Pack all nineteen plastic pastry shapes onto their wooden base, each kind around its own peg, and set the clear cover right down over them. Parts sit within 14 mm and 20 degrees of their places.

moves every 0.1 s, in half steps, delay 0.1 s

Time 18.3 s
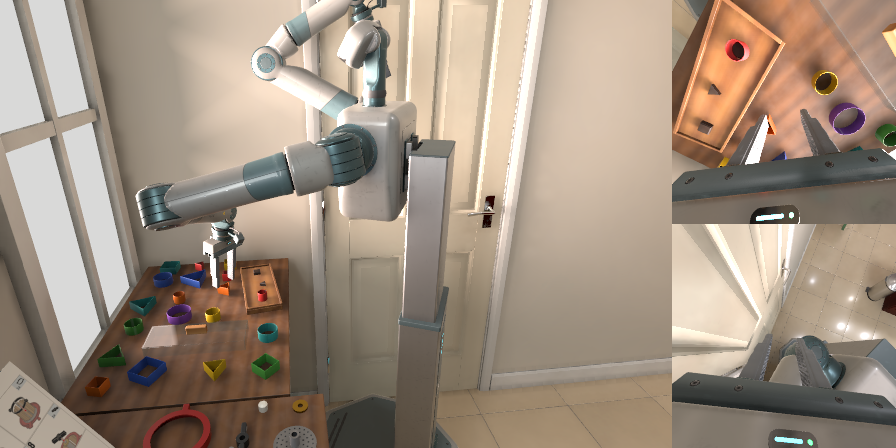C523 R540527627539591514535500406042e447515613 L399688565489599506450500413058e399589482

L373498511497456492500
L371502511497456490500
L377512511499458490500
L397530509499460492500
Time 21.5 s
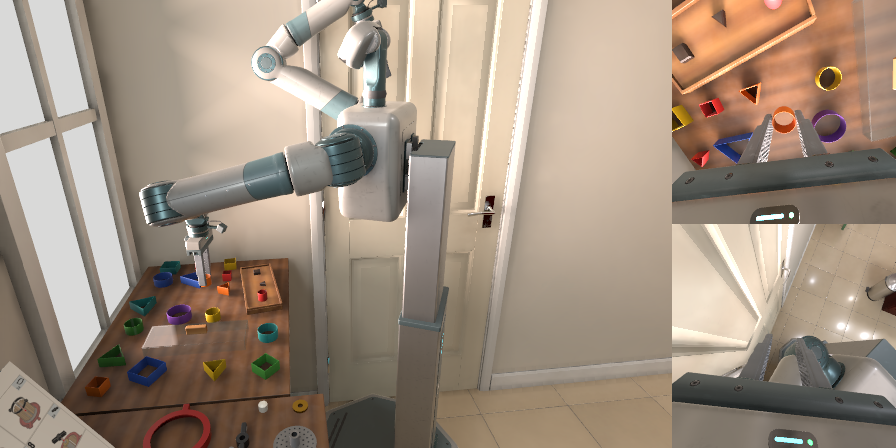C523 R541527627539591514535500406042e448515613 L389688566499600501497500400039e399589487

L639500490
L637500488
L637502488
L633504489
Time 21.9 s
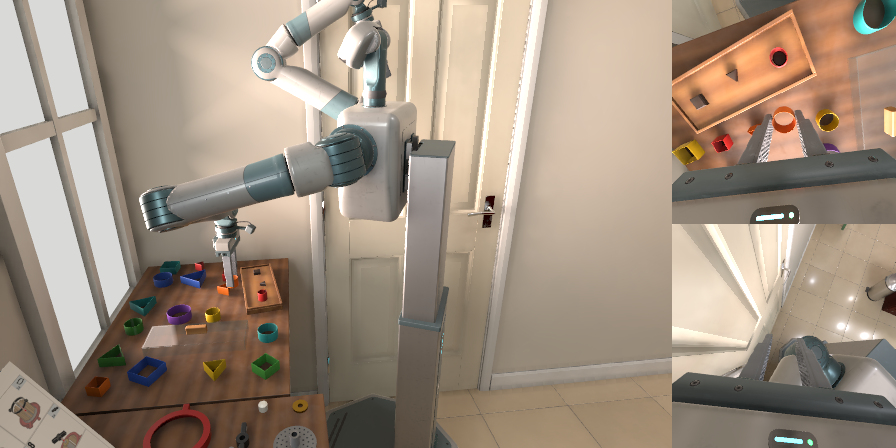C523 R540527627539591514535500406042e448515613 L412688564499600500497500400039e400592485

L621512493e506528523
L599518493e508530523
L564518497
hold
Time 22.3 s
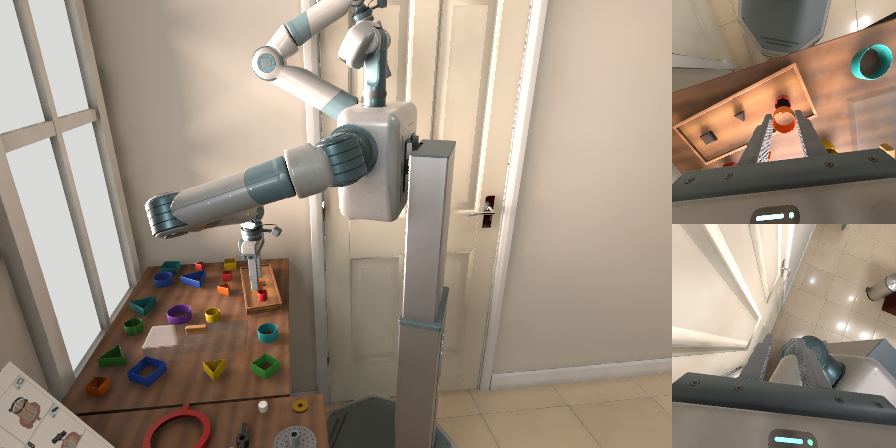C523 R541527627539591514535500406042e447515613 L432691562499600500497500400039e401597488

L508502499
hold
hold
L506498498
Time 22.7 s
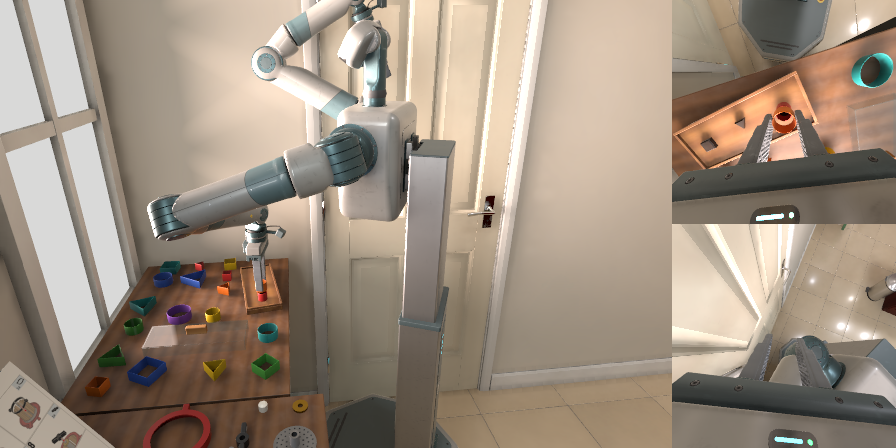C523 R540527627539591514535500406042e447515613 L434691562500600500497500400039e402599488

L508498499
L508502499
L504506498
L504514498
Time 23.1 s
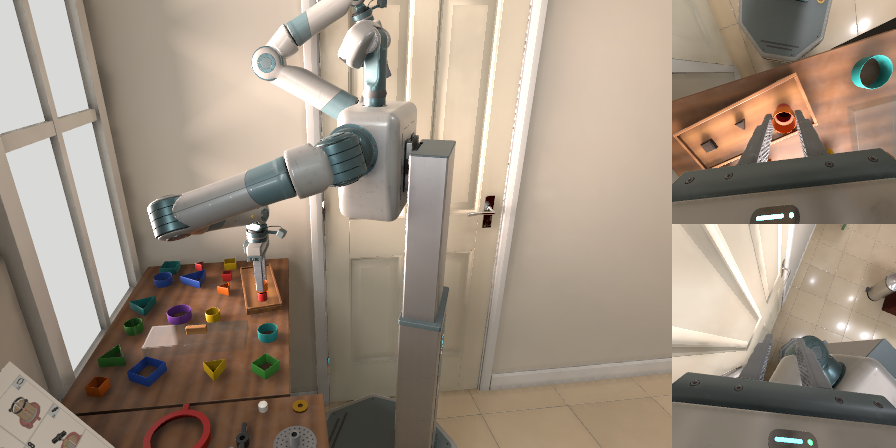C523 R541527627539591514535500406042e447515613 L435692562500600500497500400039e402599488

L502522500
L502532500
L500538500
L502536500
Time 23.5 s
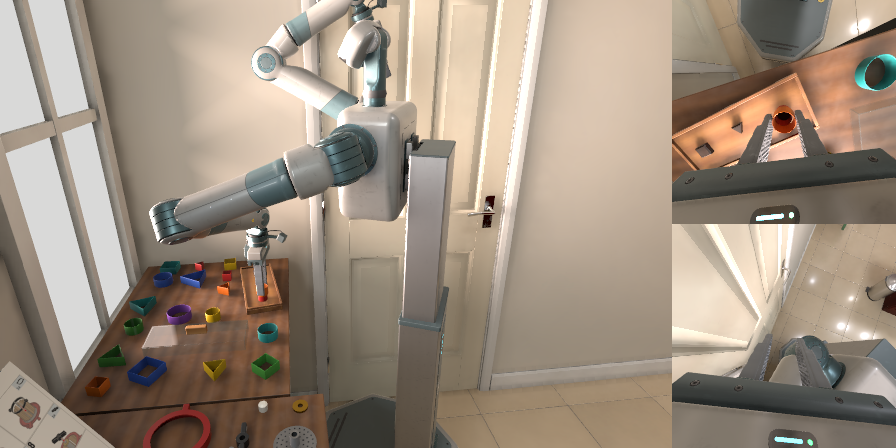C523 R540527627539591514535500406042e447515613 L435696562500600500497500400039e403601489

L502528500500500500510
L502514500
hold
hold
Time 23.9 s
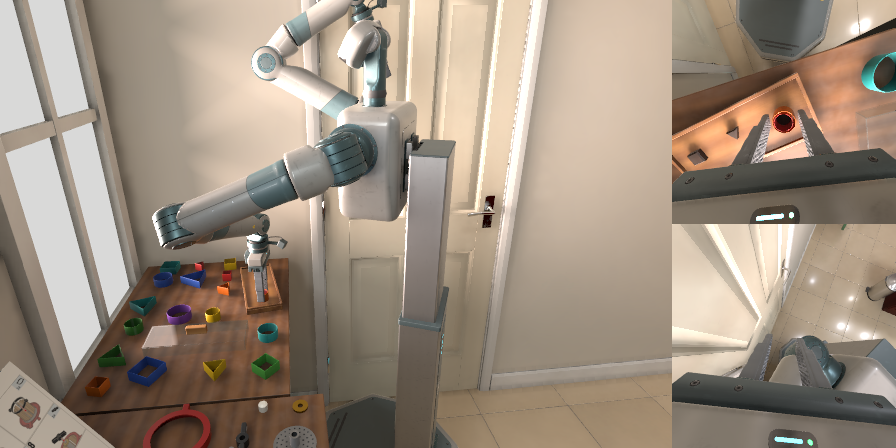C523 R540527627539591514535500406042e447515613 L435701562500600500497500400049e404605489

L502494500
L502464500
L498432506
L474424528500498500500
L448438556500496500500
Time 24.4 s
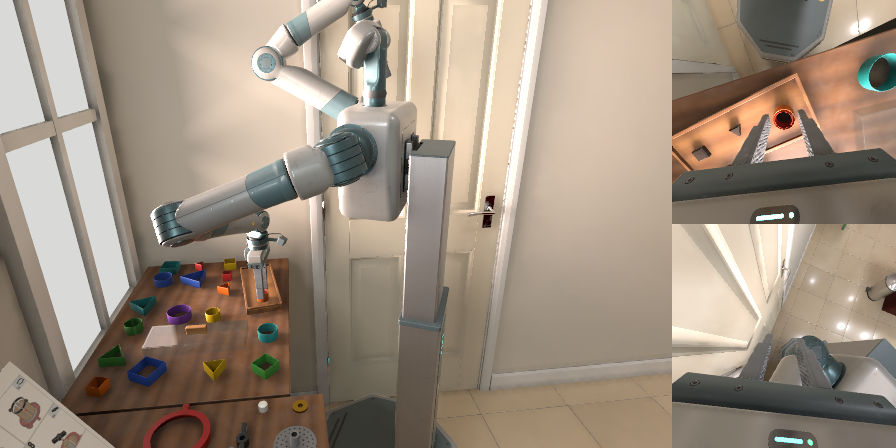C523 R540527627539591514535500406042e447515613 L435696562500600500497500400049e403602488

L426464579500494500500
L417482590500492500500
L413492596500492500500
L411496596500492500500
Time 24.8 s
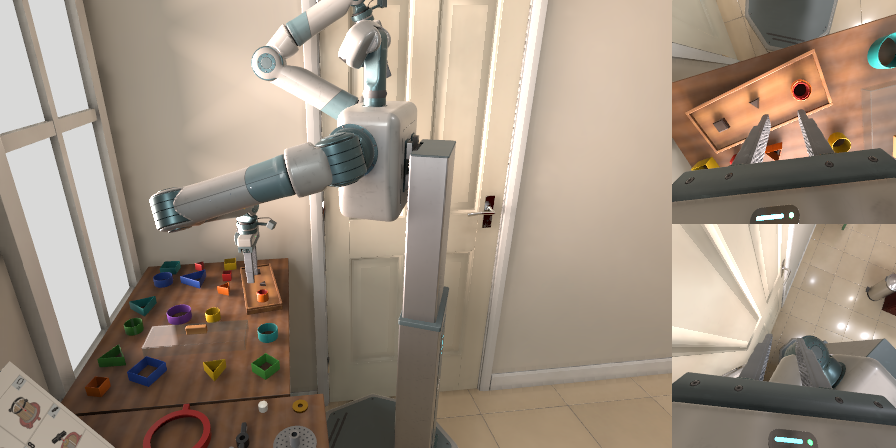C523 R540527627539591514535500406042e447515613 L423688574500600500501500400049e401596496

L411496596500494502500
L411498594502494502500
L411504594502492502500
L413512590502492502500
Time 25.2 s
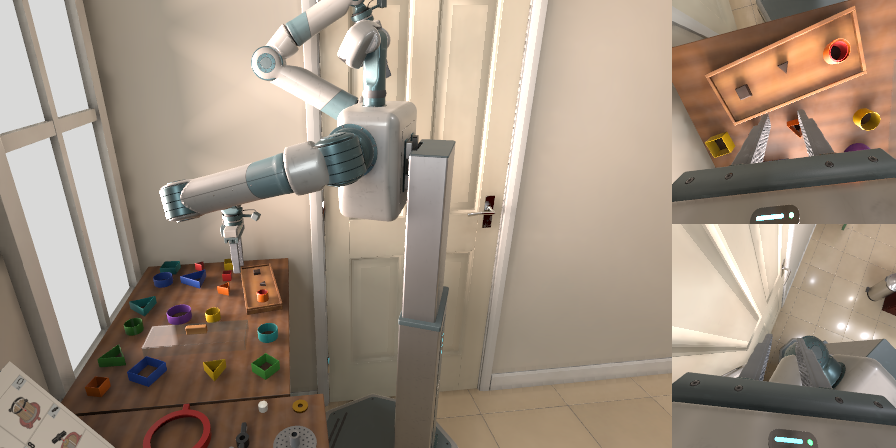C523 R540527627539591514535500406042e447515613 L408688591501600499505499400049e402595510

L429530575502492502500
L446542556
L470536530
hold
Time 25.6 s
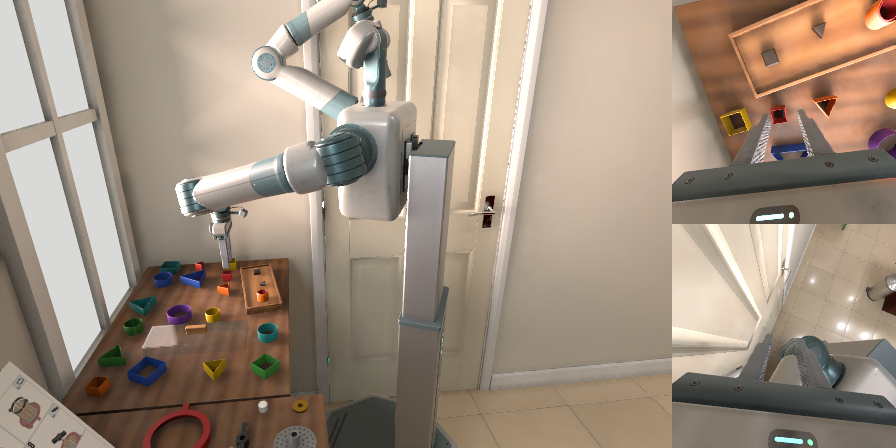C523 R540527627539591514535500406042e447515613 L394692605501600499509499400049e407598525

L498504502
hold
hold
hold
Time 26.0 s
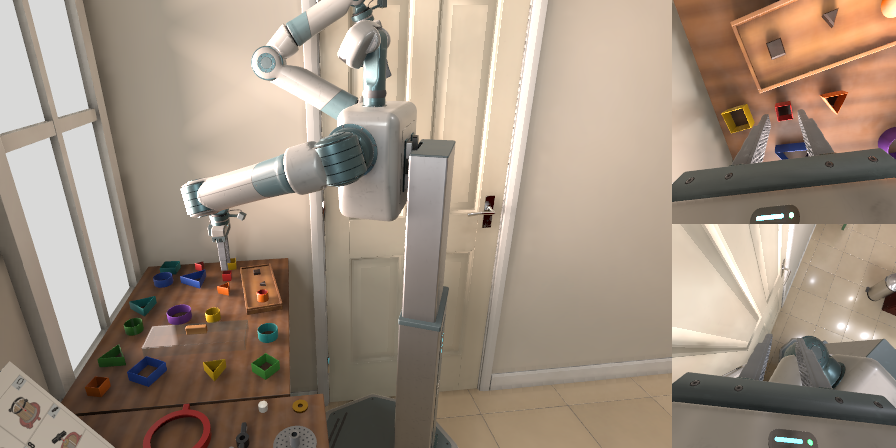C523 R541527627539591514535500406042e448515613 L392695607500600500510500400049e408599528

hold
L502528496500496500500
L502556496500494500500
L504566496
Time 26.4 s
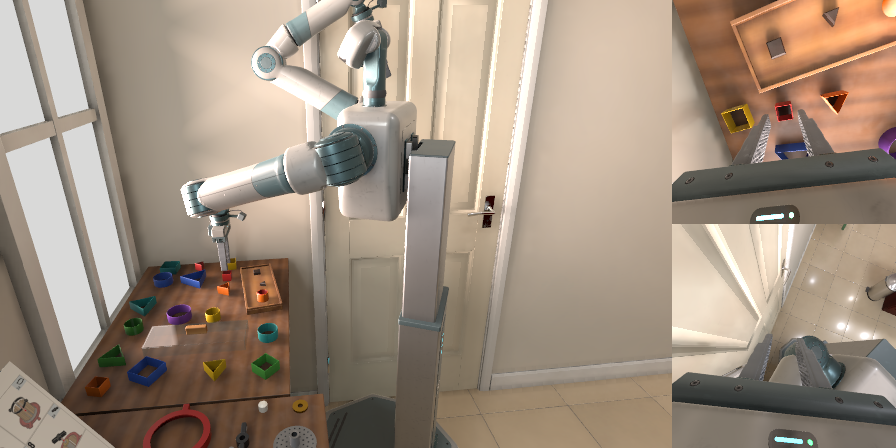C523 R541527627539591514535500406042e448515613 L392696607500600500510500400049e408600528

L502550500500498502500
L502526500
L502510498
hold
